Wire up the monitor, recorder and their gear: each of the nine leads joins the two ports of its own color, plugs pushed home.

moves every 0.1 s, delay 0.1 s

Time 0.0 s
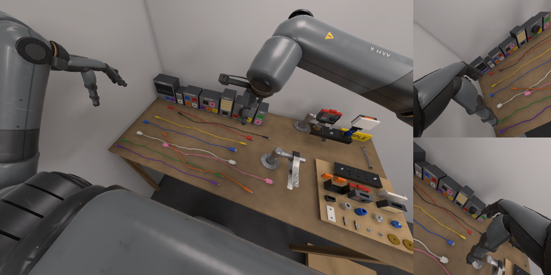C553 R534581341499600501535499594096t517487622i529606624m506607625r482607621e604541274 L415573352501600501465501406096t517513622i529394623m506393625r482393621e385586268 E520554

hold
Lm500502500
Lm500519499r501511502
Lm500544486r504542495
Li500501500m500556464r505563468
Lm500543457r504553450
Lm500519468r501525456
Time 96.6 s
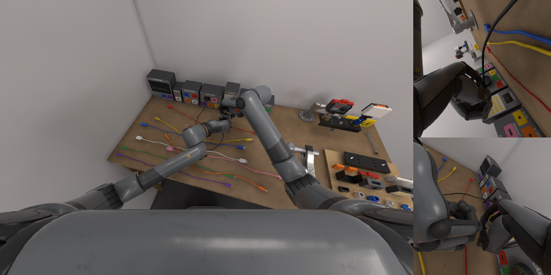C557 R524636369494600503431494572000t516535607i525554609m506545564r486543557e574612271 L522632360526524593404501526000t525458623i525441622m506465576r488467568e421614264 E500558

Ri499490493
Ri499489493
Rt503507497i499493495
Rt501502499i500498499 L501499499
R499499500t500499500i500501500 L501498499
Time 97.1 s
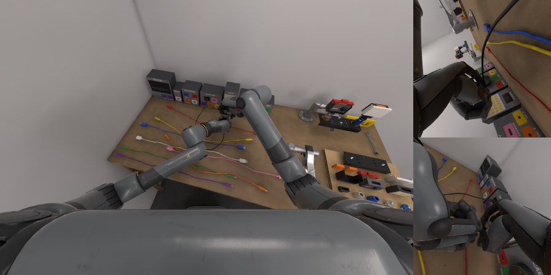C557 R524636369494600503431494572000t516534607i525554609m506545564r486543557e574612271 L522632360526524593404501526000t525455622i525438623m506465576r488467568e421614264 E500558

R499498500t500499500i500502500
Rt500498500i500502500 L500498500
R500499500t501498500i500503500 L500498500
R501496501t501494500i501509500m500499503r500499502
R504488502t502487500i501514500m500500506r500499505
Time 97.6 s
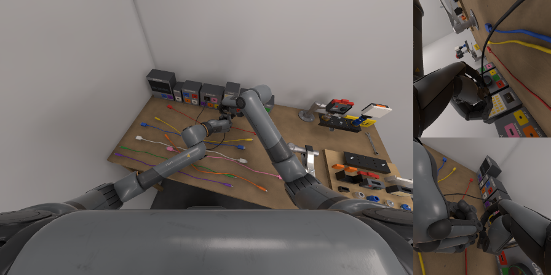C557 R524635369494600503431494572003t515531607i525556609m506545564r486543557e574612271 L522631360526524593404501526000t524453621i525437623m506465576r488467568e421614264 E500558

R512479502t502487500i501512500m500500506r500499505
R531472496t502495500m500500506r500499506
R545467493t500501500m500499505r500499505
R542466500t500503500m500499504r500499504
R532470507t500502500m500499503 L501501501
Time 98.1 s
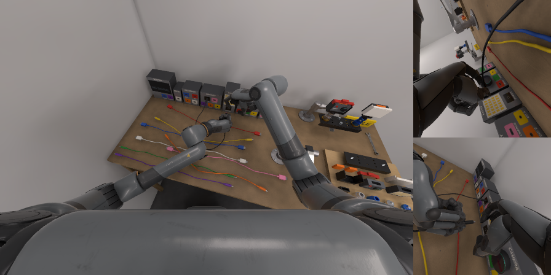C557 R536623368494600503431494572021t517520607i526570609m506544572r487541564e581609271 L523631360526524593404502527000t524453621i525436623m506465576r488467568e421614264 E500558

R516482508r500500501 L501505507499499502500
R505493505m500500501r500500501 L503510515498499505500
R501498502 L508517525498499508500
L510522531497499509500
R501501500 L510522530497499507500
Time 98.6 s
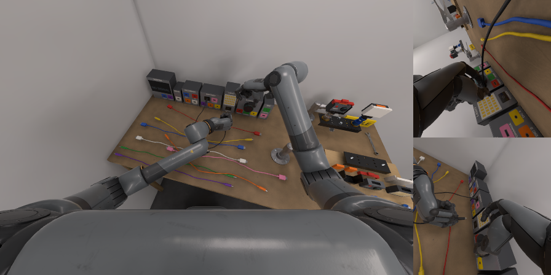C557 R545614370494600503431494572019t517522607i526570609m506544575r487540567e585606275 L525636366523528593403495525000t524453621i525436623m506465576r488467568e425613271 E500558

L507517524499499504500
R500501500 L503510513
Re496502500 L501505505500500501500
hold
hold
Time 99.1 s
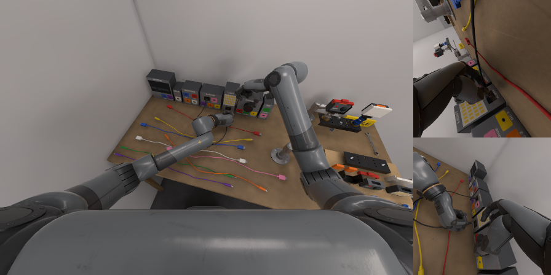C557 R545615370494600503431494572019t517522607i526570609m506544575r487540567e584606275 L528644377520532593404488525000t524453621i525436623m506465576r488467568e432609279 E500558

hold
hold
hold
L499499501500502500500
L499500502500504500500
L499500503500504500500
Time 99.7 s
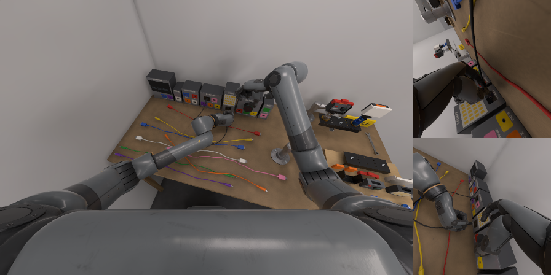C557 R545615370494600503431494572019t517522607i526570609m506544575r487540567e583606275 L528644377522531592404488527000t524453621i525436623m506465576r488467568e431609281 E500558

L499500502500505500500
L498499502501505500500
L498499503501505499500
L499500503500505500500
L499500503500505500500
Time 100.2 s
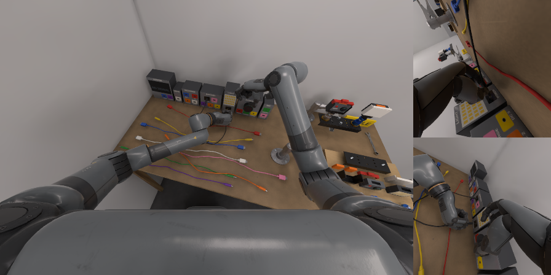C557 R545615370494600503431494572019t517522607i526570609m506544575r487540567e583606275 L528644378530530590407488535000t524453621i525436623m506465576r488467568e427603287 E500558

L499500503500504500500
L500500503
L501499503
L501499503
L501500503
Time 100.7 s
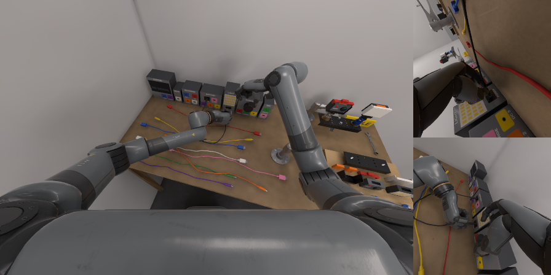C557 R545615370494600503431494572019t517522607i526570609m506544575r487540567e583606275 L528644379535530589409488539000t524452621i525436623m506465576r488467568e426598291 E500558

L500500504
L500500504
L500500504
hold
L500500500500500500500
